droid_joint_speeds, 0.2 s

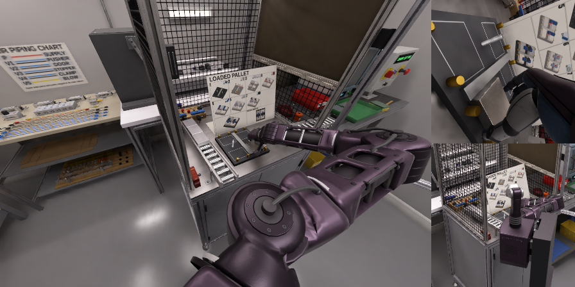R joints 86 131 -109 115 38 -40 30, 172 -609 39, -17 -40 -90, 90 -44 2, 47, tips 13 -2 104, 12 80 106, 5 37 62, -8 33 53, -18 34 49. Torso joints 688. Base. Head -60 43. Camera 90 -76 515, 36 -63 -68, -87 -50 0

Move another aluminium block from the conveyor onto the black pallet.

[-0.01, 0.00, 0.01, -0.01, 0.02, 0.01, -0.01, 0.41, 0.000, 0.000, 0.000, 0.000, 0.000, 0.000, 0.000, 0.000, 0.000, 0.000, 0.005, 0.009, 0.005, -0.006, 0.007, 0.000, 0.000, 0.000, 0.00, 0.00, 0.00]
